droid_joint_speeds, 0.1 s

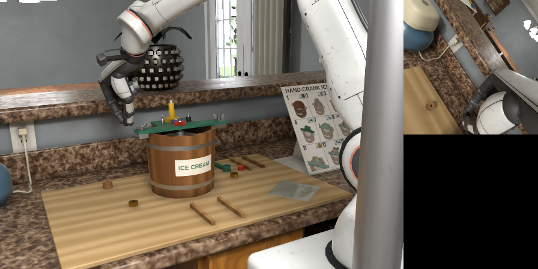R joints -24 20 89 -35 39 7, 725 240 219, 12 -19 -97, 95 32 5, 0, tips 19 52 176, 24 81 178, 9 64 90, -14 61 80, -31 59 73. Torso joints 572. Base. Camera -346 516 430, 88 -42 -24, -44 -90 -3

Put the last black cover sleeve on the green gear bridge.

[0.28, -0.34, 0.12, 0.34, 0.26, -0.55, 1.00, 0.000, 0.000, 0.000, 0.003, -0.015, -0.003, 0.000, 0.000, 0.000, 0.000, 0.000, 0.000, 0.000, 0.000, 0.000, 0.000, 0.000, 0.000, 0.00]
